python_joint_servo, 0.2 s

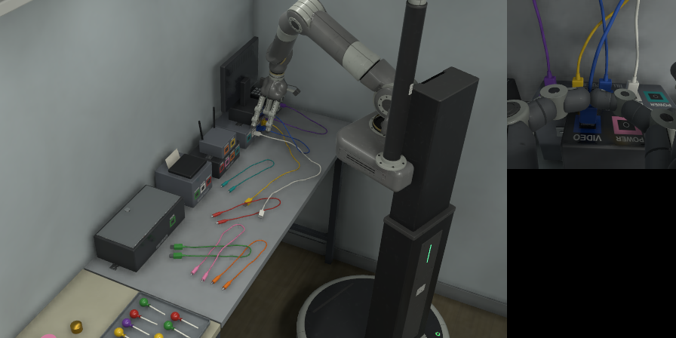R joints -13 59 -28 90 -124 -44 42, 678 -62 102, 8 3 -100, -37 93 -1, 0, tips 0 -13 158, 30 95 176, 0 7 160, -30 105 172. Torso joints 897. Base. Camera -971 1521 1523, 60 -54 -60, -66 -75 1
arm.servo_j([-0.234, 1.027, -0.493, 1.568, -2.171, -0.773, 0.740])
arm.gripper.move(0.000)
arm.move_thumb(0.000, -0.013, 0.158)
arm.move_index(0.030, 0.095, 0.176)
arm.move_middle(0.000, 0.007, 0.160)
arm.move_ring(-0.030, 0.105, 0.172)
torso.move(0.897)
base.move(0.000, 0.000, 0.000)

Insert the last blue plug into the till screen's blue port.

arm.servo_j([-0.234, 1.031, -0.486, 1.551, -2.174, -0.770, 0.717])
arm.move_thumb(0.000, -0.010, 0.156)
arm.move_index(0.030, 0.096, 0.175)
arm.move_middle(0.000, 0.001, 0.157)
